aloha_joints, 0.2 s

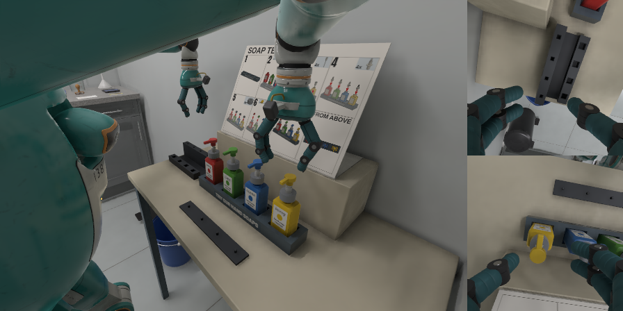R joints 108 63 -91 96 -73 82 118, 487 -196 225, 0 -1 -100, -42 91 0, 58, tips 0 -38 145, 12 37 146, -12 37 147. L joints 91 76 -73 102 -79 89 -110, 464 289 218, 0 -1 -100, -91 -42 0, 50, tips 0 34 145, 12 -33 146, -12 -33 147. Torso joints 479. Base. Camera 205 -490 427, 43 78 -44, 87 -48 0
[1.593, 1.329, -1.269, 1.773, -1.387, 1.554, -1.913, 0.39, 0.000, 0.034, 0.145, 0.012, -0.033, 0.146, -0.012, -0.033, 0.147, 1.887, 1.095, -1.588, 1.667, -1.267, 1.429, 2.051, 0.46, 0.000, -0.038, 0.145, 0.012, 0.037, 0.146, -0.012, 0.037, 0.147, 0.479, 0.000, 0.000, 0.000]

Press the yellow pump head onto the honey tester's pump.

[1.592, 1.327, -1.270, 1.771, -1.388, 1.553, -1.914, 0.40, 0.000, 0.035, 0.145, 0.012, -0.033, 0.146, -0.012, -0.034, 0.147, 1.943, 1.159, -1.558, 1.824, -1.229, 1.462, 2.160, 0.48, 0.000, -0.039, 0.145, 0.012, 0.037, 0.146, -0.012, 0.037, 0.147, 0.479, 0.000, 0.000, 0.000]
